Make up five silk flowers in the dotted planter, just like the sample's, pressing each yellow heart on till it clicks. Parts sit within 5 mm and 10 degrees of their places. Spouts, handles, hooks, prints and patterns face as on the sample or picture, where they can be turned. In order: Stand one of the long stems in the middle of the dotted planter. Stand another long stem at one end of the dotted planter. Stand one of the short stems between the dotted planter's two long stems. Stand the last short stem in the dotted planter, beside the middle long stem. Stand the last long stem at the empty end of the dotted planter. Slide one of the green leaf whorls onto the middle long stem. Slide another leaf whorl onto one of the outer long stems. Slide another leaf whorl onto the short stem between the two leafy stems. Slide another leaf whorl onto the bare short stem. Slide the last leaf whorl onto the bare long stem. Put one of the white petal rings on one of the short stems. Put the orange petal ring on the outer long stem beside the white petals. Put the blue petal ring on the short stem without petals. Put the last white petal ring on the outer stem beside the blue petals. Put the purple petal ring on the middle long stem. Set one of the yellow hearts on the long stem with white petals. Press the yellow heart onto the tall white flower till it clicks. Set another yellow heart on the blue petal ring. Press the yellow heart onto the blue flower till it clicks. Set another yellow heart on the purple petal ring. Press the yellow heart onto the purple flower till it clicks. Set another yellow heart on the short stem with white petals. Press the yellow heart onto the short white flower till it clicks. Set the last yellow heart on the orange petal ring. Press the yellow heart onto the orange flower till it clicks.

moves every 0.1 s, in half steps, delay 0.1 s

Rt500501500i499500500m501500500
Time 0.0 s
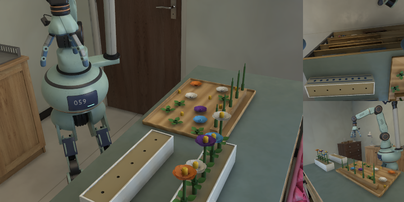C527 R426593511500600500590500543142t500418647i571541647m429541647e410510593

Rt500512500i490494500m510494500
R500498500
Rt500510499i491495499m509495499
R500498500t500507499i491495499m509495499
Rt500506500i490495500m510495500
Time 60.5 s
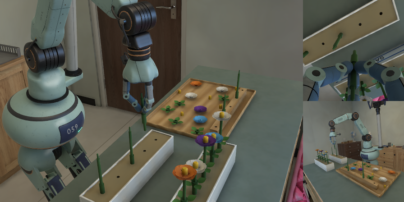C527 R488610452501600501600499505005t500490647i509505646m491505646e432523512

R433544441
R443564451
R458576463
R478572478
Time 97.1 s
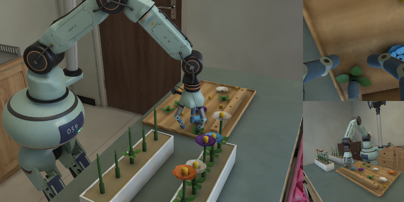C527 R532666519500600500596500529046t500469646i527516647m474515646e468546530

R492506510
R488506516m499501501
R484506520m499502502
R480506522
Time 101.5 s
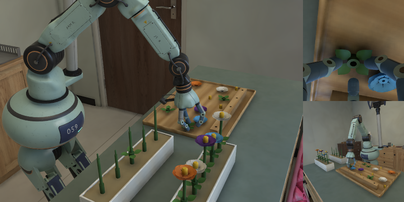C527 R533668523519598496564491576035t500473646i522514646m479512647e464541532

R502502502t500503499i496496498m504498498
R506482498
R510454488502502498500i497497499m502499500
R506428468
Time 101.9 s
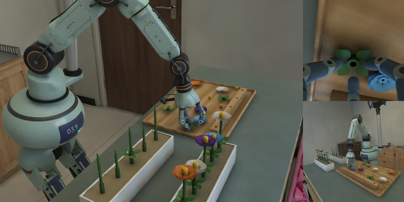C527 R534667522519598496564490576031t500474646i521513646m483510645e464541532

R497416450500504500500
R485418438500506500500
R475422432500508500500
R465428426500508500500
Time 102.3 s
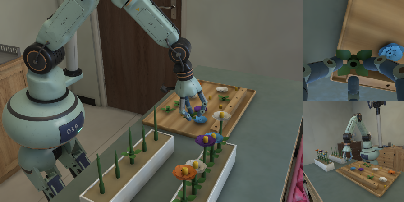C527 R533650513520598496566489574030t500474646i521513646m484509645e456533530

R459434425500508502500
R455438423500508502500
R453444425500508500500i498496499
R447446423500508500500
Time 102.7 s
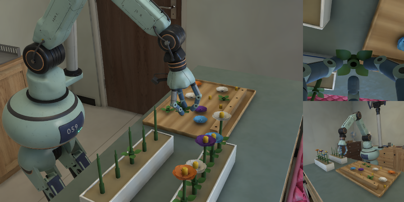C527 R525635496520598495571489570030t500474646i521513646m484509645e445526526

R445448421498508502500
R445452421498508502500
R443454421500508500500
R439456421500508500500
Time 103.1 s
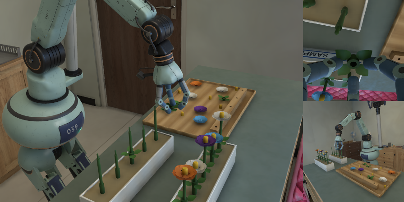C527 R513624479519598494575489566030t500474646i521513646m484509645e436521523

R439460421498508502500
R439464419498508502500
R437466419500508500500
R435468419500508500500
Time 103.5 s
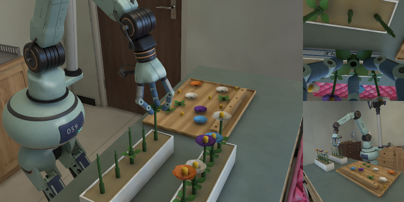C527 R500615461519598493579490561030t500474646i521513646m484509645e429519520

R435470419498508500500
R433476417498508502500
R433482419500508502500
R433490417500508500500
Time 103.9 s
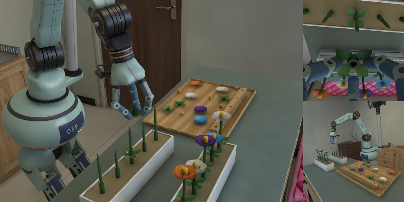C527 R487609445519598492581489557030t500474646i521513646m484509645e425519515

R431500417498508500500
R433518423498508500500
R441534431
R459546453500504502500
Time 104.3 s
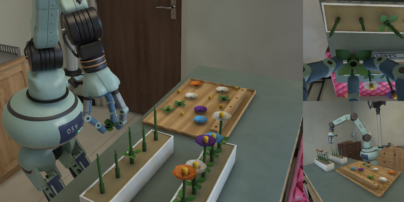C527 R470608425518598491585489551030t500474646i521513646m484509645e422522506

R480548476
R494530492498502500500
hold
R500500502
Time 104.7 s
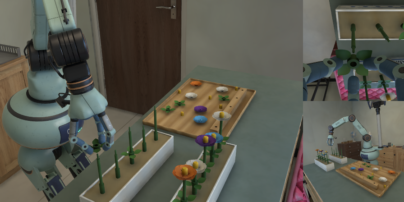C527 R464617418518598490586489550030t500474646i521513646m484509645e422526500

hold
R500502500
R500510500502496504500
R500518502506492506500t500503499i499496499
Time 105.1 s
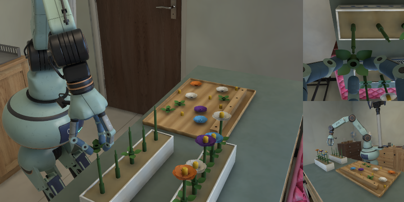C527 R464617418518598490586489550030t500474646i521513646m484509645e422525500

R502528500
R500532500
R500520500
hold
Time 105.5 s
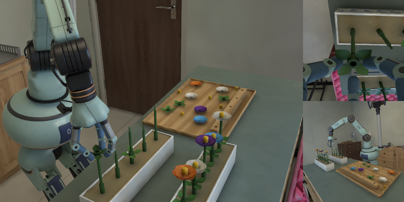C527 R464623419516599493585490552031t500474646i522512646m484509645e424528497

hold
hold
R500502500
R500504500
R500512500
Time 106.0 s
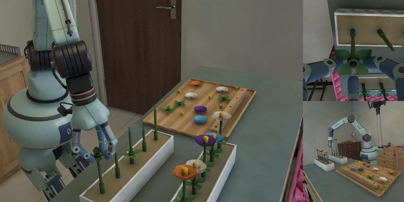C527 R464624419516599493585490552031t500474646i522512646m484509645e424528497

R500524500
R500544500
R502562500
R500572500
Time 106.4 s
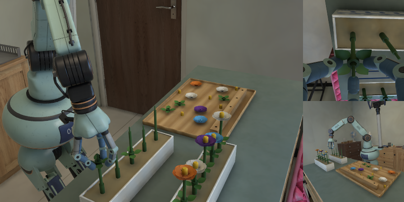C527 R464631419516599493585490552029t500475646i521511646m484509645e425530495

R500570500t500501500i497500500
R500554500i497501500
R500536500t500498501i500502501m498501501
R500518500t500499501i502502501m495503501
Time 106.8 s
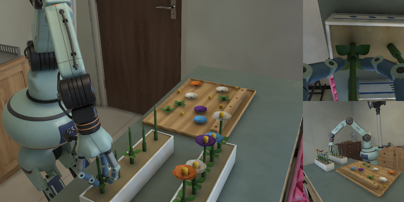C527 R465645419516599493585490552026t500477645i518510645m484509645e427534490

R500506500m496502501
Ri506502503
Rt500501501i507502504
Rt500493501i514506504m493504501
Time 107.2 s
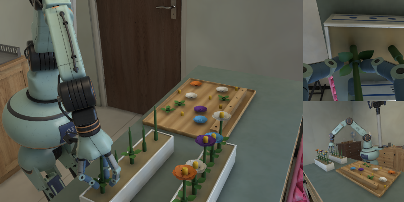C527 R465645419516599493585490552029t500476646i516511644m480511646e428535490

R500504500t500491501i517507504
Rt500492500i519508503
R500502502t500498499i518507503m497502500
R500492500i502501500
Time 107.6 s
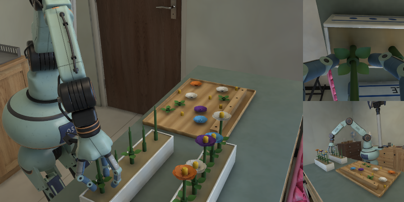C527 R465646419516599493585490552050t500467647i531517648m474515647e428535490

R500468500i495498499
R500442500i493497499
R500416500
R500398500i498500499m501499499
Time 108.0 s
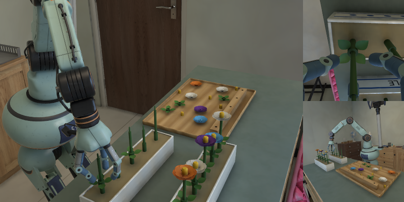C527 R465637419516598493585490552048t500468646i529516647m473516647e426533492

R498394500t500501500i498500500m501500500
R500398506
R513424538502506500500
R525458572502514502500
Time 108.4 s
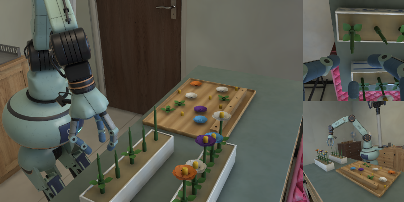C527 R465615420516598493585490552046t500469646i527516647m474516647e423526499

R531490592504524504500
R533510596504532504500
R531520592504536502500
R529522588504538502500
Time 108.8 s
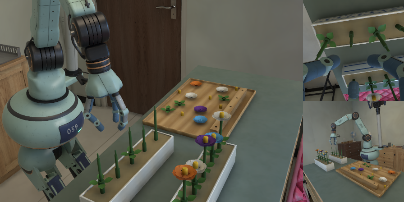C527 R471613440512599492594492534046t500469646i527516647m474516647e422519512

R529524586504538504500
R529526586504538504500
R529528584504538502500
R529528584504538502500
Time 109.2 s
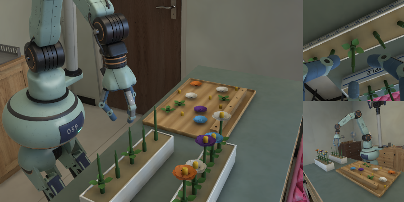C527 R477619459507599491600494505046t500469646i527516647m474516647e422516521

R529528586502538502500
R529530584502538502500
R529530584502538502500
R527532584500538502500
